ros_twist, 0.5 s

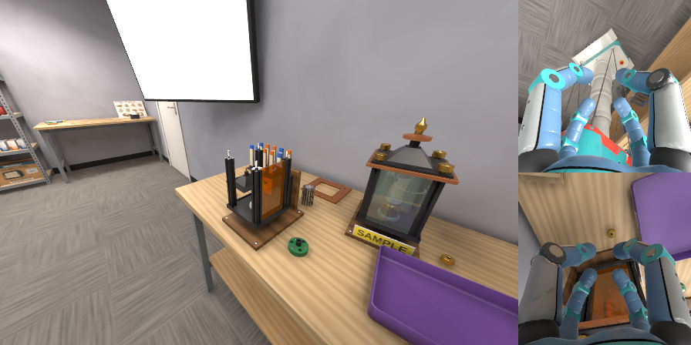R 272 -630 1023, 0 0 -100, 46 89 0, 28, tips 0 -21 123, 21 0 123, 0 20 123, -21 0 123. L 271 331 1183, -1 2 -100, 98 17 0, 35, tips 0 24 123, 24 0 123, 0 -25 123, -24 0 123. Base. Head -16 24. Camera 164 -26 1167, 88 -25 -41, -28 -96 0

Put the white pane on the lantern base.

right_twist: {linear: {x: -0.128, y: -0.190, z: -0.059}, angular: {x: 0.01, y: 0.00, z: -0.08}}
right_gripper: {position: 0.028}
right_thumb: {thumb_x: 0.000, thumb_y: 0.000, thumb_z: 0.000}
right_index: {index_x: 0.000, index_y: 0.000, index_z: 0.000}
right_middle: {middle_x: 0.000, middle_y: 0.000, middle_z: 0.000}
right_ring: {ring_x: 0.000, ring_y: 0.000, ring_z: 0.000}
left_twist: {linear: {x: 0.000, y: 0.000, z: 0.000}, angular: {x: 0.00, y: 0.00, z: 0.00}}
left_gripper: {position: 0.035}
left_thumb: {thumb_x: 0.000, thumb_y: 0.000, thumb_z: 0.000}
left_index: {index_x: 0.000, index_y: 0.000, index_z: 0.000}
left_middle: {middle_x: 0.000, middle_y: 0.000, middle_z: 0.000}
left_ring: {ring_x: 0.000, ring_y: 0.000, ring_z: 0.000}
cmd_vel: {linear: {x: 0.000, y: 0.000}, angular: {z: 0.000}}
head: {pan: 0.00, tilt: 0.00}
